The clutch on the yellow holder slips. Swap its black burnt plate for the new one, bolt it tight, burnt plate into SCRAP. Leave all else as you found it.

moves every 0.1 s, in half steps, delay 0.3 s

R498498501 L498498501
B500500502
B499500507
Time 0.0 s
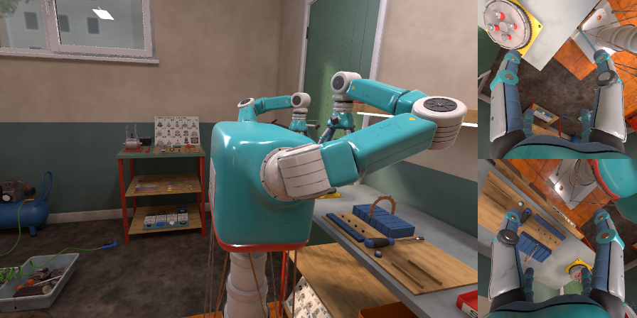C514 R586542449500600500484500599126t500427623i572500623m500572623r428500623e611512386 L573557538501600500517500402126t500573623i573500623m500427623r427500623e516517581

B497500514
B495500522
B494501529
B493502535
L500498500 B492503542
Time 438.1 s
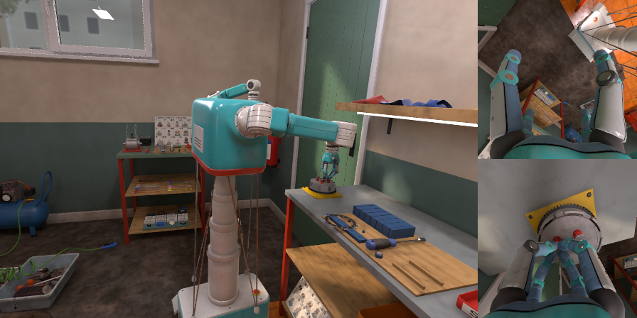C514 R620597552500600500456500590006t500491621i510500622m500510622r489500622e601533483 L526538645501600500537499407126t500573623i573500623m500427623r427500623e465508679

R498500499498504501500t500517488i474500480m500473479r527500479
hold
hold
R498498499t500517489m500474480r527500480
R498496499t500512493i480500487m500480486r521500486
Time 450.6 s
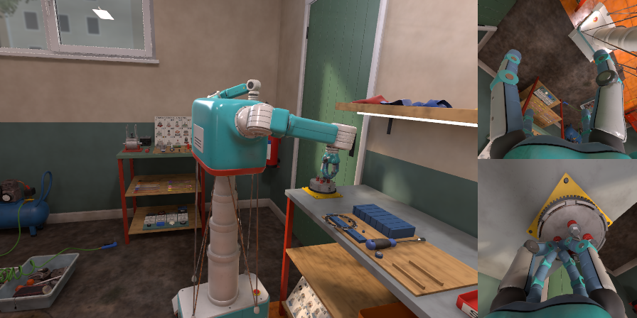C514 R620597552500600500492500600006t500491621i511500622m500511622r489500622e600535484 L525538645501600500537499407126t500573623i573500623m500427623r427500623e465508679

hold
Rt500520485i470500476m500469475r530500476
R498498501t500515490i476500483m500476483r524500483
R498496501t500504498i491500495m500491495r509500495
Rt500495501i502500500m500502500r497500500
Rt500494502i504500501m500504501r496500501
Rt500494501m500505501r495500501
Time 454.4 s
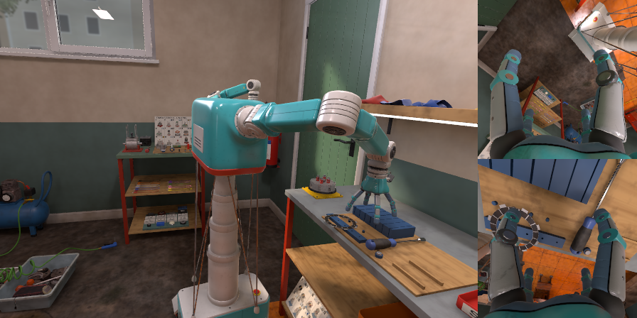C514 R619594441500600500490500400126t500427623i573500623m500573623r427500623e563508406 L525538645501600500537499407126t500573623i573500623m500427623r427500623e465508679

R499498488
hold
hold
hold
hold
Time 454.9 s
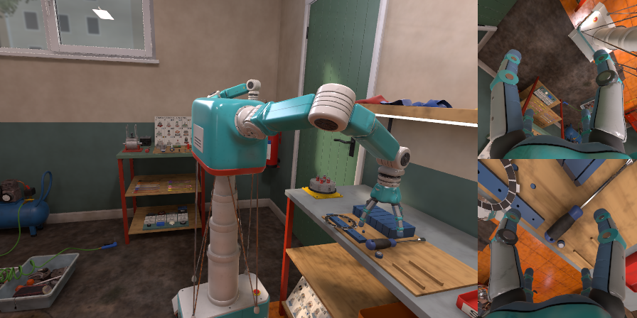C514 R619594429500600500522500403126t500427623i573500623m500573623r427500623e560506405 L525538645501600500537499407126t500573623i573500623m500427623r427500623e465508679

Ri504500499r496500498
Ri509500496r489500494
Ri517500491r484500491
Ri516500490r481500488
Ri514500490
Ri508500493r492500494
Ri507500494r496500497
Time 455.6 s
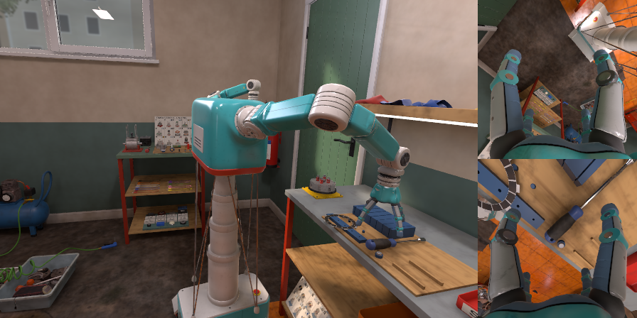C514 R619594429500600500522500402126t500427623i588500615m500573623r412500615e560506405 L525538645501600500537499407126t500573623i573500623m500427623r427500623e465508679

hold
R499500498t500505500i503500497m500495500
R499512498t500513500m500488500
R499528498t500513500m500489500
R499540498500498500500t500510500m500490499
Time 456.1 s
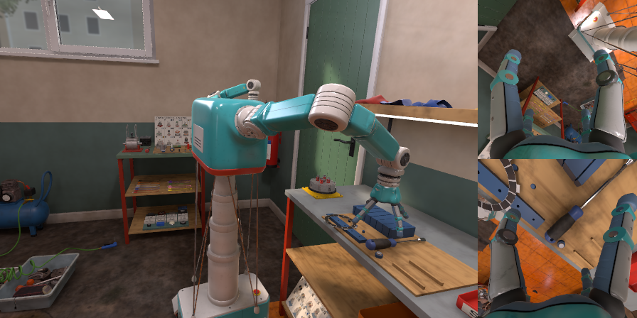C514 R619594429500600500522500402126t500428623i596500609m500572623r404500609e560506405 L525538645501600500537499407126t500573623i573500623m500427623r427500623e465508679

R499542498t500507500m500490499
R499540498t500505500m500489500
R500538500t500505500m500488500e517516508
R500534500t500505500m500488500
R500526500t500507500m500488500
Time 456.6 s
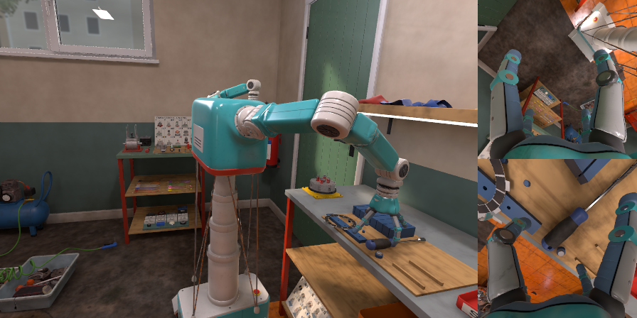C514 R619606429500600500523500403094t500445623i596500609m500553623r404500609e563512406 L525538645501600500537499407126t500573623i573500623m500427623r427500623e465508679

R498524499t500508500m500488500
R498518499t500508500m500489500
R500508500t500507500m500495500
R500500500t500509500m500496500
Rt500503500
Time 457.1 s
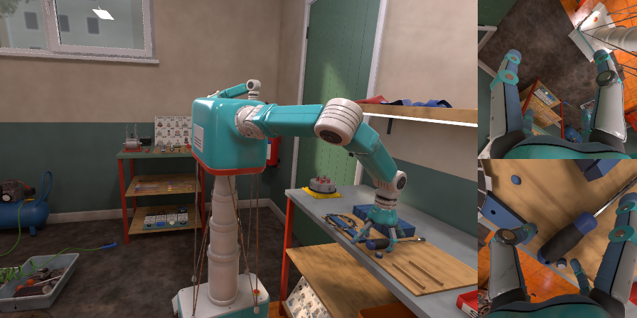C514 R619613428500600500523500403069t500455623i596500609m500537623r404500609e566515407 L525538645501600500537499407126t500573623i573500623m500427623r427500623e465507679

Rt500509498i498500502m500484496r501500500
Rt500504500i501500500m500499500r499500499
Rt500505500r499500499
Rt500503501m500498502
Rt500504500m500496500
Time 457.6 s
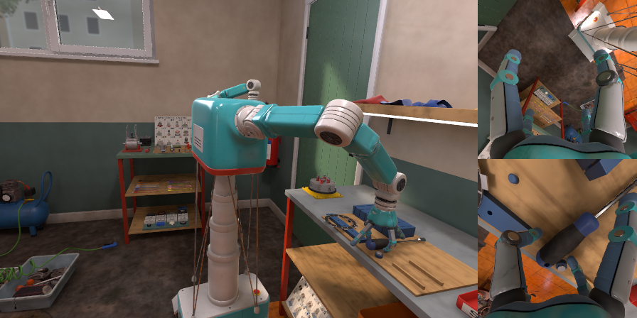C514 R619613428500600500523500403048t500465622i596500609m500527622r406500611e566516407 L525538645501600500537499407126t500573623i573500623m500427623r427500623e465507679

Rt500505500m500495500
Rt500505500i501500499m500494500
Rt500505500
Rt500505500m500495500
Rt500505500m500494500
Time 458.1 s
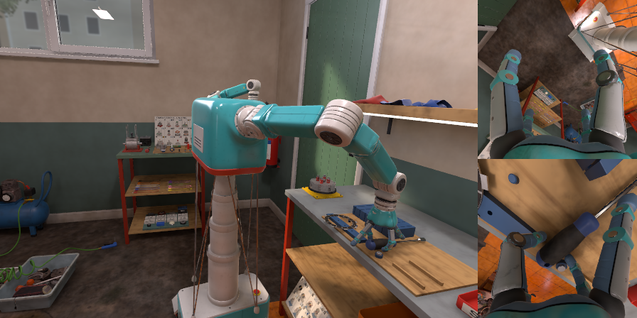C514 R619613428500600500523500403039t500472623i595500610m500525623r406500610e566516407 L526538645501600500537499407126t500573623i573500623m500427623r427500623e465507679

Rt500505500m500494500
Rt500505500m500494500
Rt500505498i500500499m500491496r500500499
Rt500505497i497500502m500490495r503500502
Rt500508497i495500504m500488495r504500504
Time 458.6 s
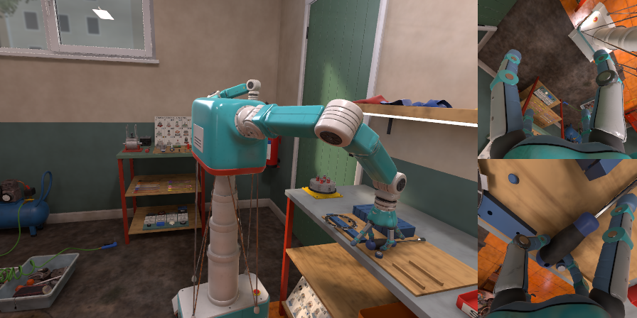C514 R619613428500600500523500403029t500477624i595500610m500520624r405500610e566515407 L525538645501600500537499407126t500573623i573500623m500427623r427500623e465507679

Ri496500503m500490496r504500503
Ri498500502
Rr502500502
R500490500499498496500r504500502
R500476500502498491500
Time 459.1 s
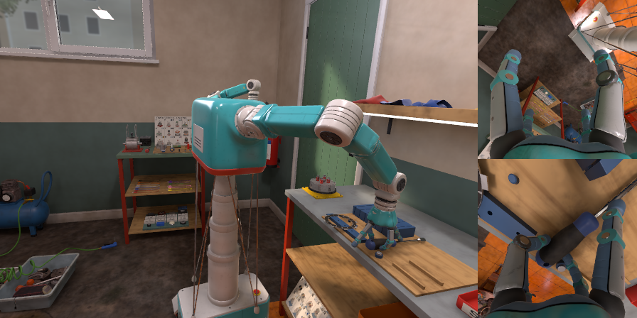C514 R619613429500600500523500403028t500477623i587500616m500518623r412500615e566516407 L525538646501600500537499407126t500573623i573500623m500427623r427500623e465507679

R502460501504500486500i499500500r501500501
R504450501505500482500
R509446502505500480500i498500501
R511448503505500480500i495500503
R516448504505500480500
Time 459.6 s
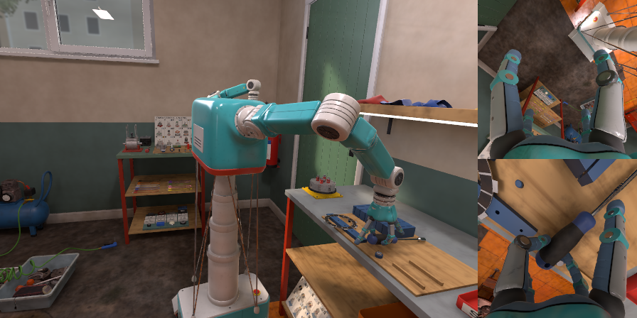C514 R620606429510599502524500403028t500477623i586500616m500519623r416500618e562510405 L525538645501600500537499407126t500573623i573500623m500427623r427500623e465508679

R518448505507500479500
R523448506507500479500
R526450505506500477500i498500501
R529452506506500477500
R532454510506500477500
